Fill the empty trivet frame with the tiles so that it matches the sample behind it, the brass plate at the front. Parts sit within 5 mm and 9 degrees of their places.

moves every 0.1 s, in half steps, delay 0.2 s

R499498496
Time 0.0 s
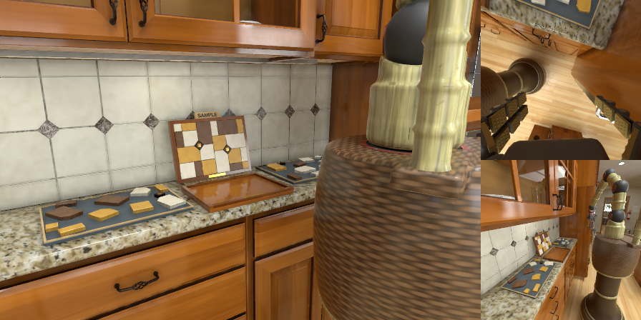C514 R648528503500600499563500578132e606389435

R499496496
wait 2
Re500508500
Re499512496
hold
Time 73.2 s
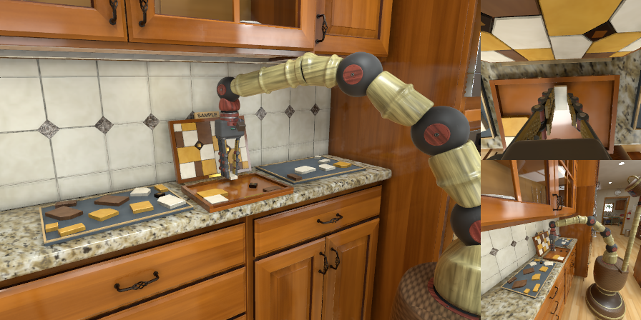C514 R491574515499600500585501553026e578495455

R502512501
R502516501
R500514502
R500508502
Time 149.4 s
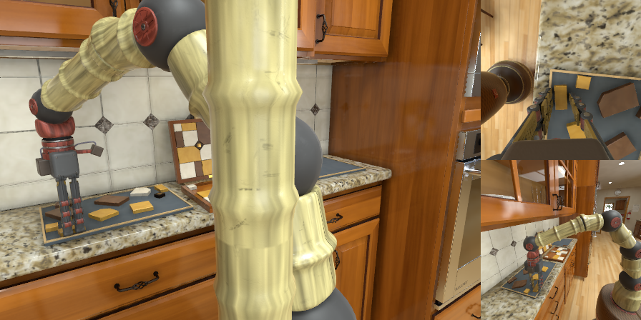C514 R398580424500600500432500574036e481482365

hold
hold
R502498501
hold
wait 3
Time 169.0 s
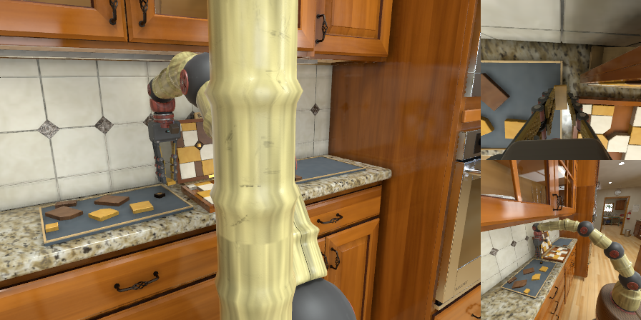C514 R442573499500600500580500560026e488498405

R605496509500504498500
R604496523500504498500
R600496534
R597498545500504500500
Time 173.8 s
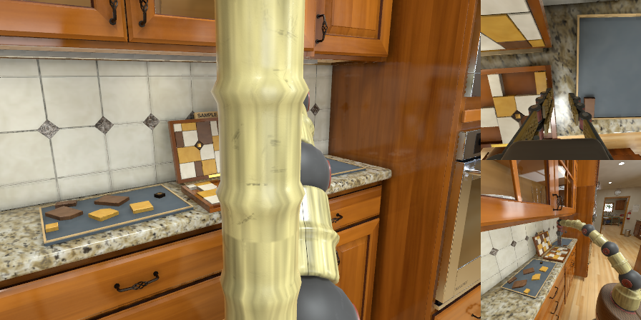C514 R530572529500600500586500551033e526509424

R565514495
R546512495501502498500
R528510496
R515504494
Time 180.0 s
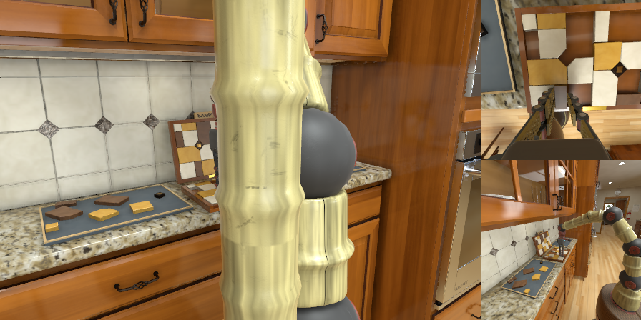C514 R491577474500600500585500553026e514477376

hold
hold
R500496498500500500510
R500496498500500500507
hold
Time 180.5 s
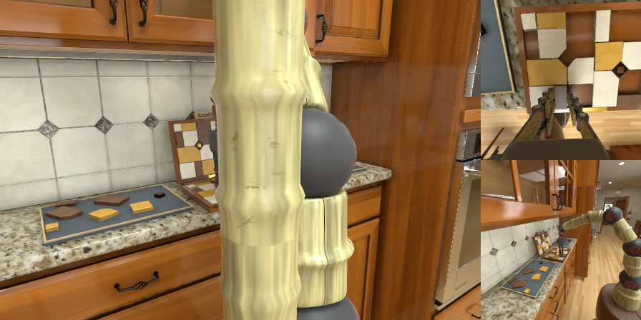C514 R491577474500600500585500553026e514477376

hold
hold
hold
R501494496
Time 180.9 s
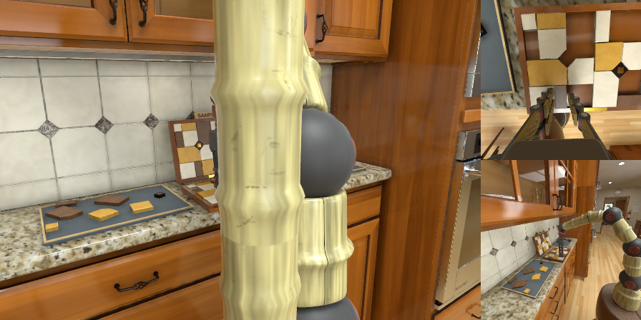C514 R491577474500600500585500553033e514477376

R501488496
R497484497
R488482494500498500500
R471486490500496500503
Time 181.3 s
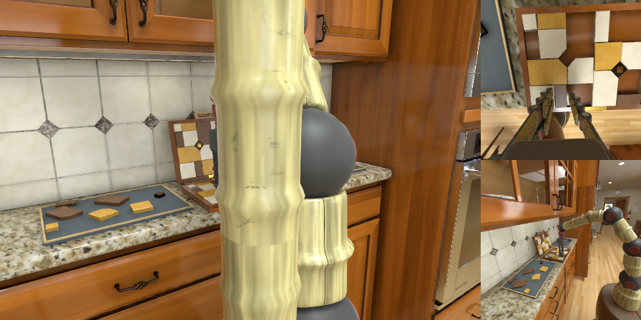C514 R491576474500600500585500553033e514477376

R454488486500492500500
R434490482500490500506
R415490479500488502500
R402492476500486502505
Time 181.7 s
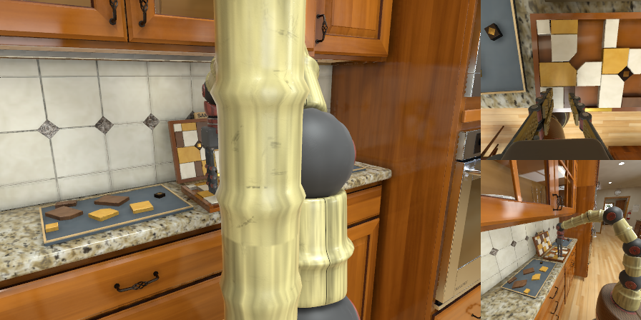C514 R484574473500600500583500556035e512477375

R396492475500486502500
R393494473500486500503
R393496471500486500500
R393498471500486502503
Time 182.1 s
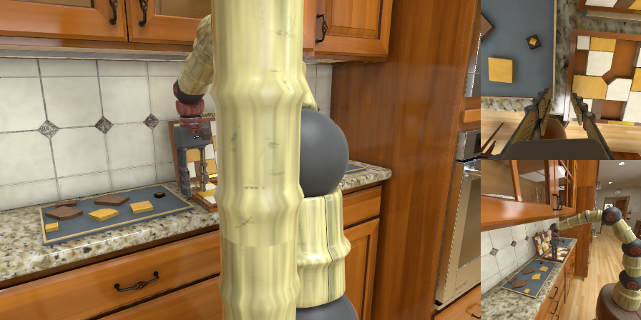C514 R464573468500600500577500564044e507477375

R395496473500484502500
R395496473500484502503
R393496473499486502500
R393496473499486502503
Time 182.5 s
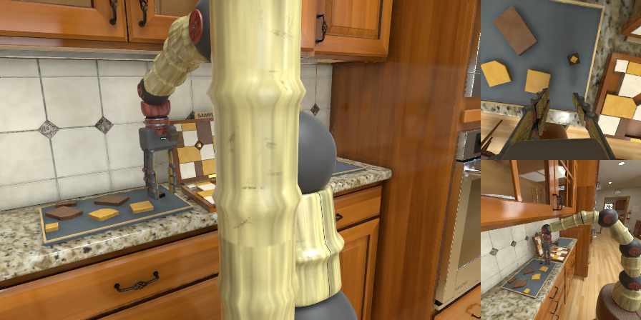C514 R442573463501600500570499572050e498479376

R394496475500484502500
R395498473500484502503
R395498473500486502500
R395498473500486502503
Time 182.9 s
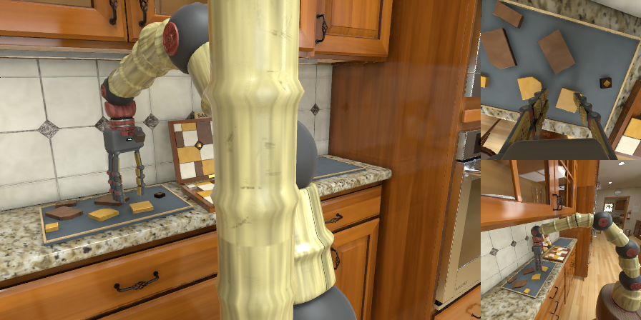C514 R420573458501600500562499579056e488483379

R396498475500486502500
R400500476499486502504
R407500479499486502500
R424504481500488502500
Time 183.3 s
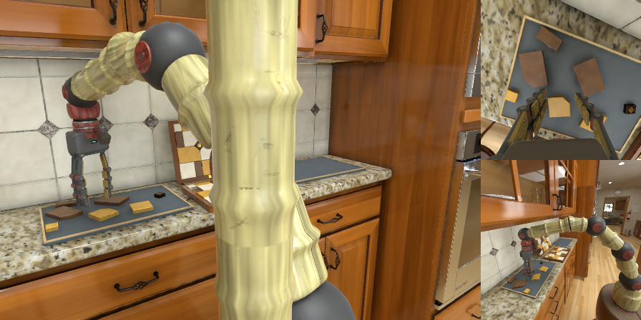C514 R398573453501600500554499584062e476489381

R439506483500492502500
R458508487500494502500
R474508494
R489504498500498502500
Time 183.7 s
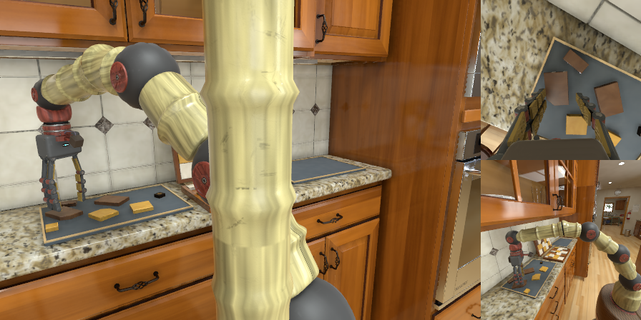C514 R382575450500600500548500588065e465496383

hold
R502496500
hold
R502498500
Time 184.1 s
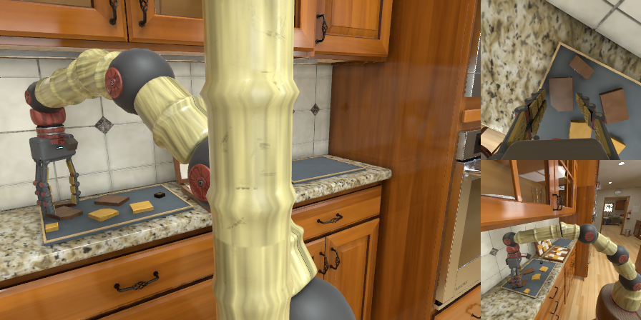C514 R380576449500600500546500589065e463498384

hold
hold
R504496501
R507498503
hold
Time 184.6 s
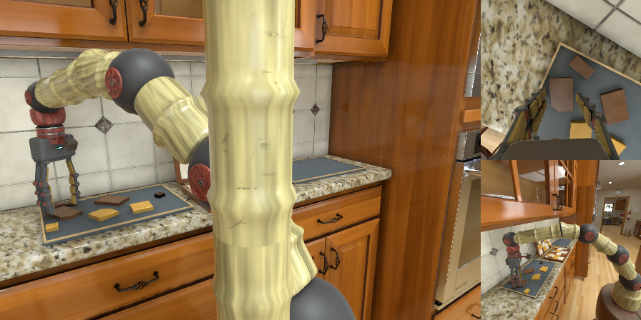C514 R379576449500600500546500589065e463498384

hold
hold
R502500500
R500506500
R502512500
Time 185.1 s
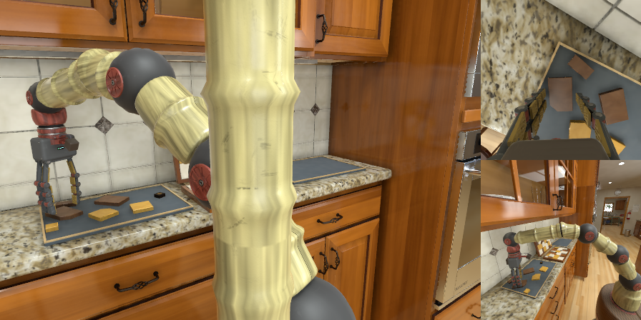C514 R380576449500600500546500589065e463498384

R502514500
R504510499
R502506500
hold
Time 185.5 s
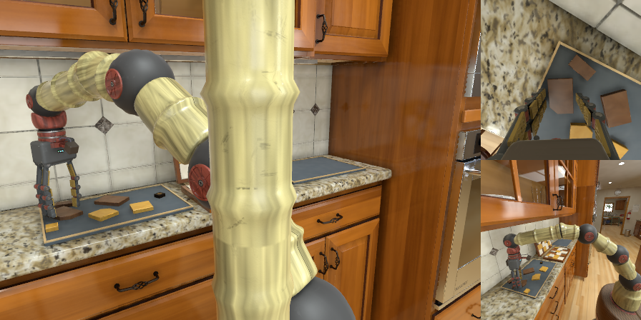C514 R380579449500600500546500589065e462499384

R502498501
R504496501500500500487
hold
hold
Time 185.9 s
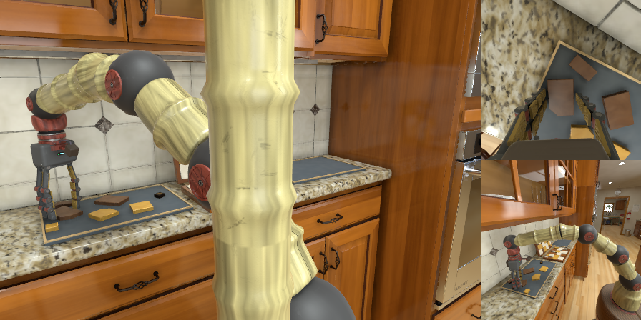C514 R380580449500600500546500589065e462499384

hold
hold
hold
hold
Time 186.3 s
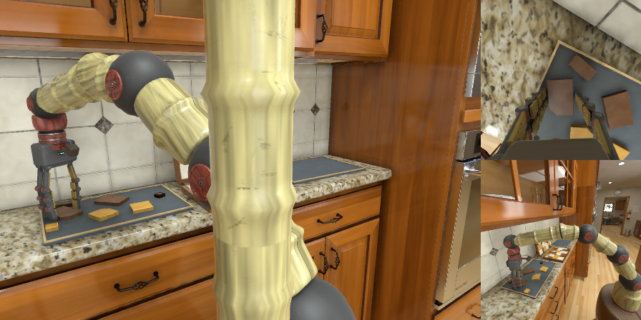C514 R380580450500600500546500589061e462499384

hold
R502496500
R502486500500500500495
R504474499
R513464501
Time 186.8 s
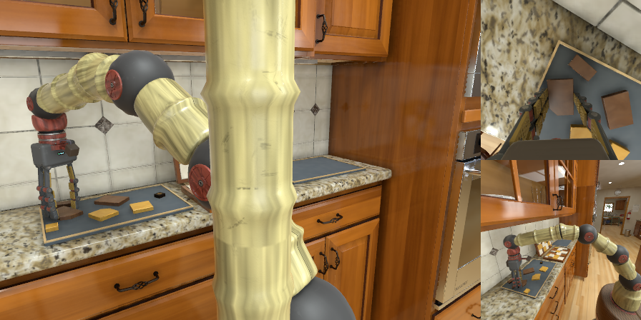C514 R380580450500600500546500589054e462499384

R523464503500502500500
R541472507500504500500
R556484512500508500500
R578492519500510500500
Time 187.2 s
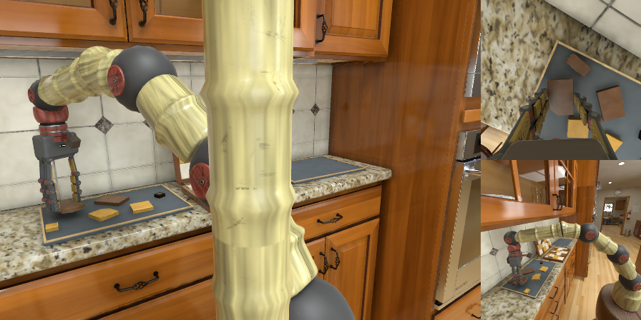C514 R382574450500600500547500588054e464497384

R595496521500512500500
R606496523500512500500
R608494524500514500500
R607496527500514500500
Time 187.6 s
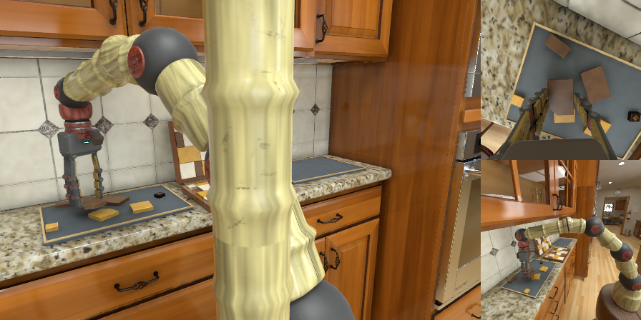C514 R398573453500600500553500585054e473491382

R605496529500514498500
R604498531500512498500
R604496533500512498500
R605496537500514498500
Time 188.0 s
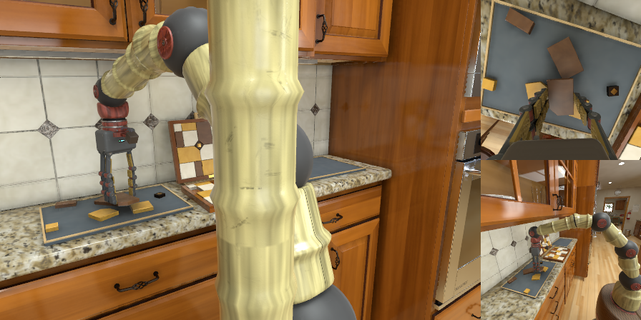C514 R420573459499600500561500579054e485484380

R604494540500514498500
R599496545500514498500
R595496548502514500500
R595496554502514500500
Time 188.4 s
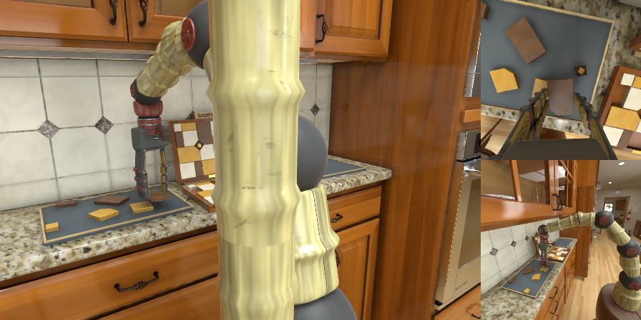C514 R440573467499600499568501573054e495482380

R593496556501514498500
R588496562500514498500
R581496567501512498500
R577496575502512500500
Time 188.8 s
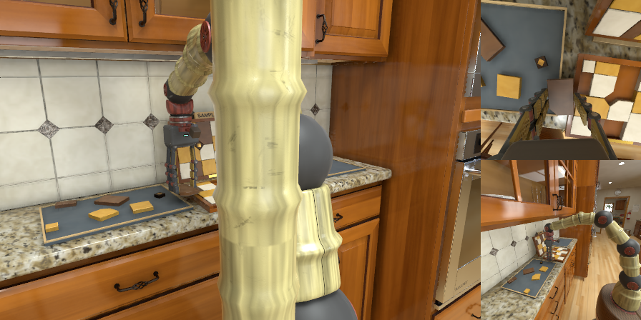C514 R460573478500600500575501566054e501482384

R573496575502514500500
R564496573502514500500
R553494570501512498500
R540496556501508498500
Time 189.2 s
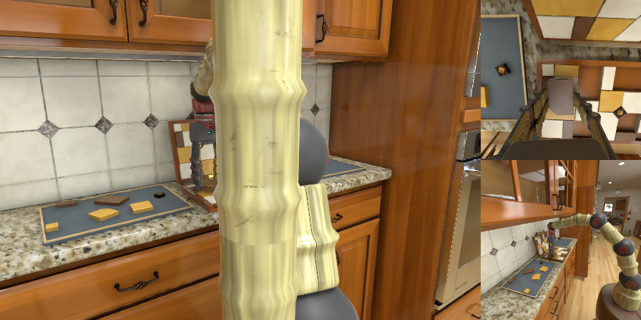C514 R475573494499600499581501559054e505486393

R529496545502506500500
R519498528502504500500
R512498516
hold
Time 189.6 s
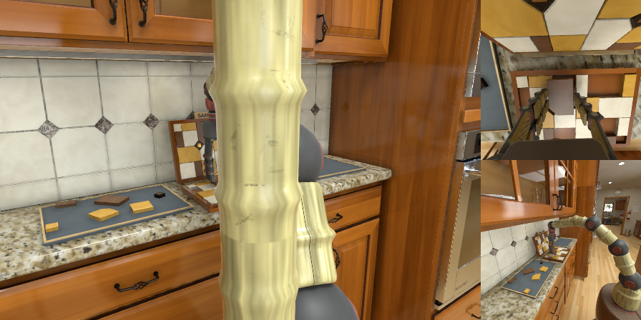C514 R483573505500600500584500554054e507492403

hold
hold
hold
hold
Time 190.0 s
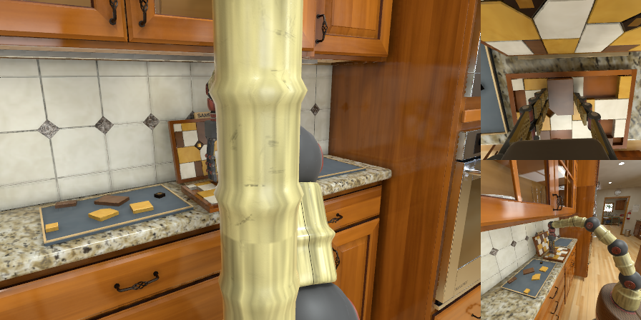C514 R484574507500600500585500553054e508493405

R497494497
R497494495
hold
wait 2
R501498498500502502500
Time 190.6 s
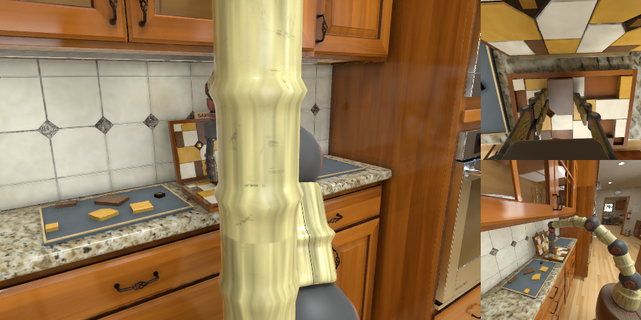C514 R483574507500600500584500553054e507493404

R501502498
R503504495500502500500
R501506496
R501508496
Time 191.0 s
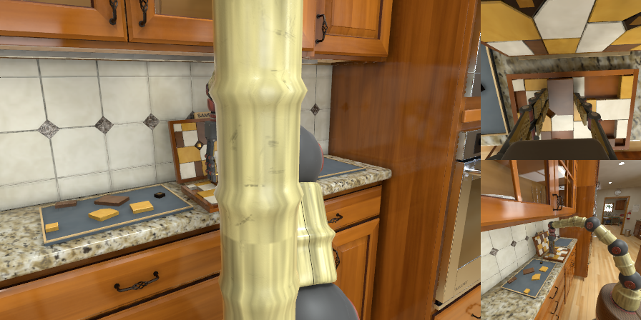C514 R483574507499600500585501553054e508493404

R500510498
R501506498
hold
hold
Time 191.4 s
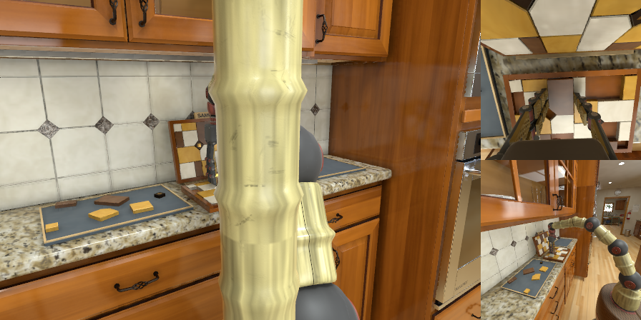C514 R483577507500600500585500552054e507493405

R499496496
hold
hold
hold
R501496498500500500510
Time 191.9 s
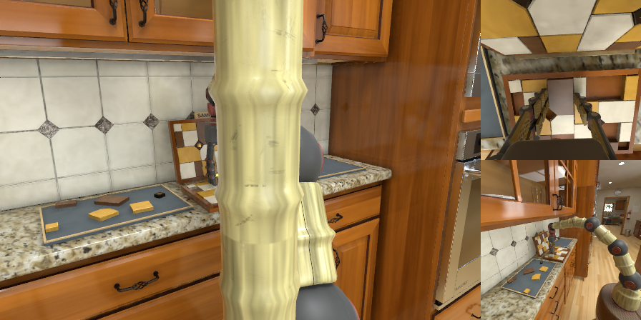C514 R483577507500600500585500552054e507493405

R501496498500500500507
hold
hold
hold
hold
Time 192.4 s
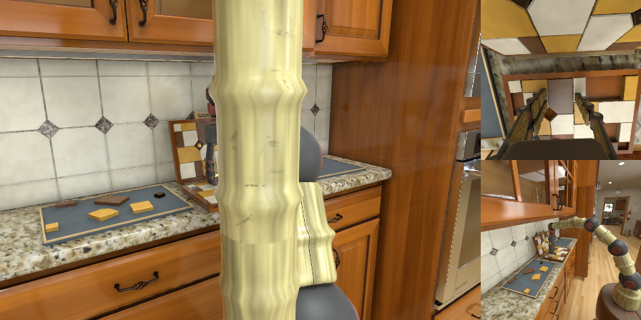C514 R483577507500600500585500552063e507493405

R499494496
R499488496
R497482495
R491482490
R479486478500502500500
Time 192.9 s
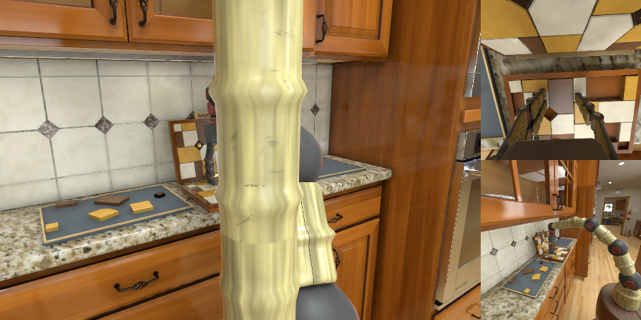C514 R483577507500600500585500552061e507493405

R463490465
R446490451500504500500
R432492438500504500500
R424494427500504502500
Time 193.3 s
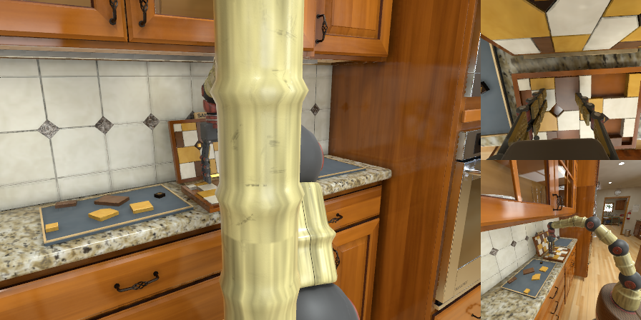C514 R479575503500600500586500552061e506491402

R418494422500504502500
R418496420500506500500
R416496423500506500500
R415496425
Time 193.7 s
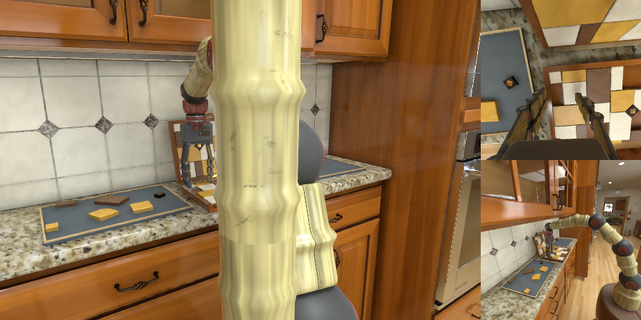C514 R464574490500600500587500549061e502486393

R411496428499504502500
R408498433499504502500
R405496438498506500500
R401496445
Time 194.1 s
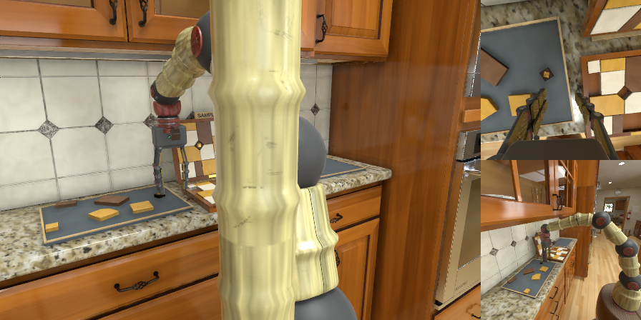C514 R447574475500600501589500546061e497483384

R397496452499504502500
R395498463500506502503
R393496471
R389496483500504502500
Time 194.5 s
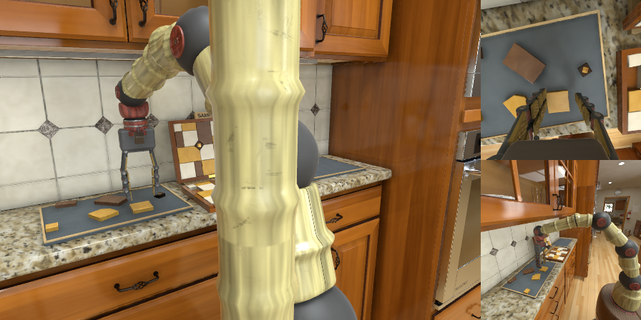C514 R426574464500600500590500543061e489484381

R390496493499504502500
R392498503499506502500
R392498511
R395500518500504502500
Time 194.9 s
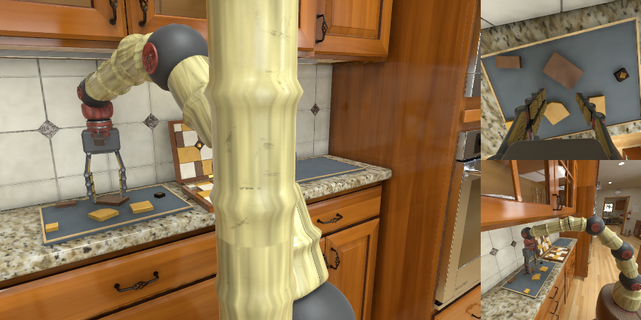C514 R404574460500600500592499540064e476491385

R405500522500504502500
R421500522500504502500
R439502520
R458504516500502502500
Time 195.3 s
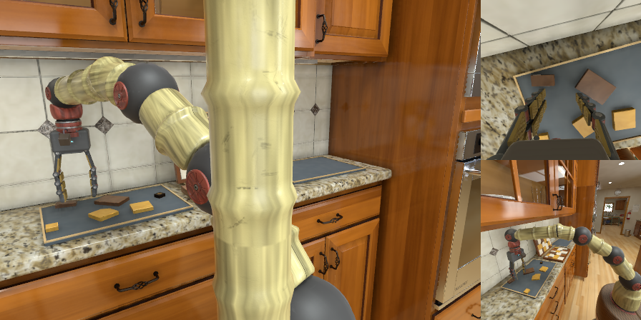C514 R382574463501600500593499537064e460506393

R478506509
R491504504
hold
hold
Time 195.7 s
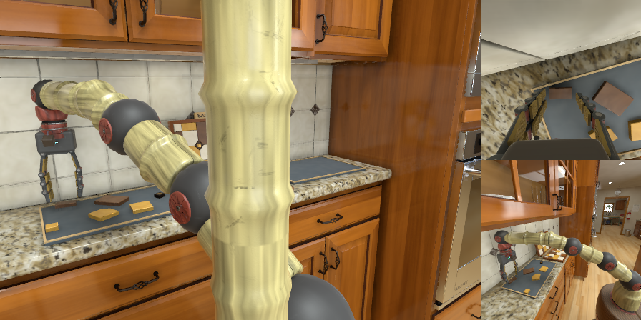C514 R371576467500600500594500535064e451519398

hold
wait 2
R506498501
R509498502
hold
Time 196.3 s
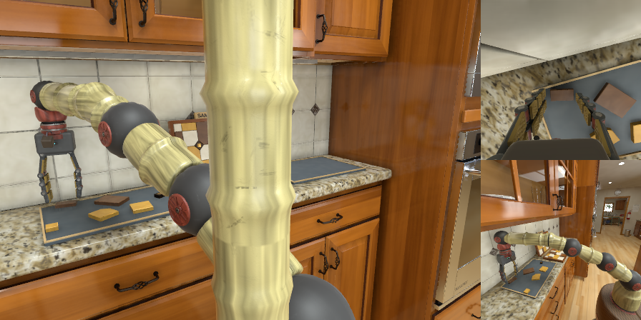C514 R371576467500600500594500535064e450520399

hold
hold
R503502497
R505508495
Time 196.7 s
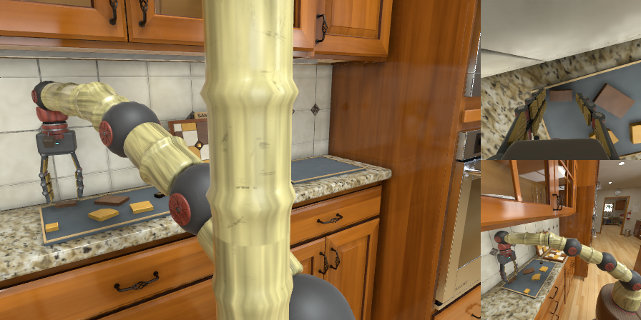C514 R371576468500600500594500535064e451520399

R505514495
R505514497
R504510499
R504504499
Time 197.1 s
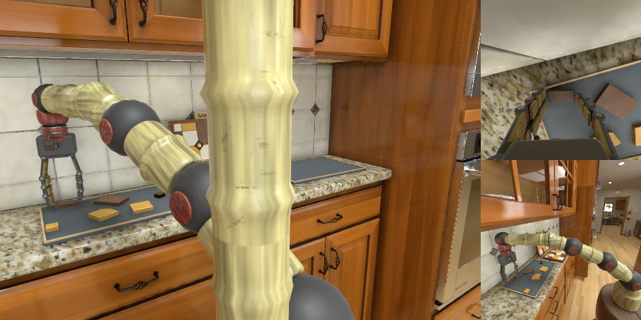C514 R372579467500600500594500535064e451519398

hold
hold
R503498497500500500487
hold
hold
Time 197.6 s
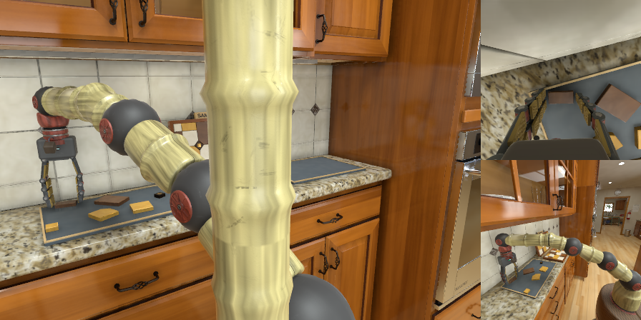C514 R371580467500600500594500535064e451519398

hold
hold
hold
hold
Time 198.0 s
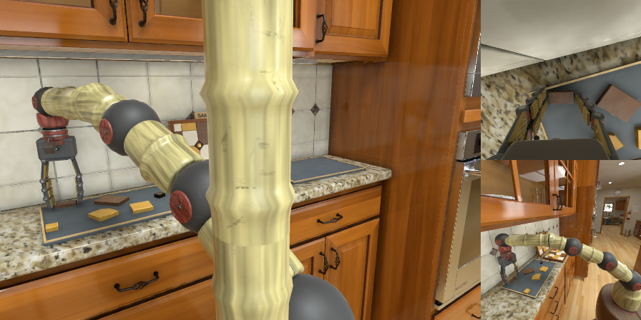C514 R371580467500600500594500535059e451519398

hold
R504494499
R504486499500500500496
R506474499
R511466495500504500500
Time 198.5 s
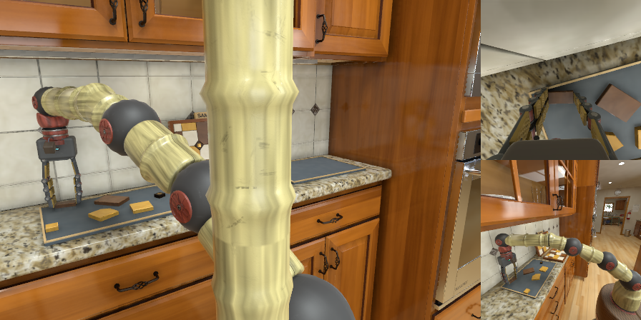C514 R371580467500600500594500535054e451519398

R521464493500508502500
R539476489500512500500
R556486485500518500500
R574494481500528500500
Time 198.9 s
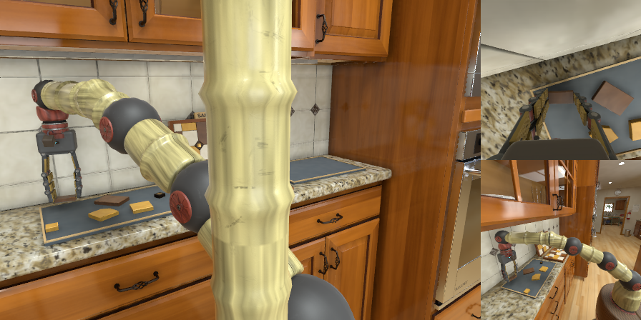C514 R373575467500600500595500533054e452517398

R588494480500534500500
R598494479500536500500
R601496485500538500500
R602498489498538500500
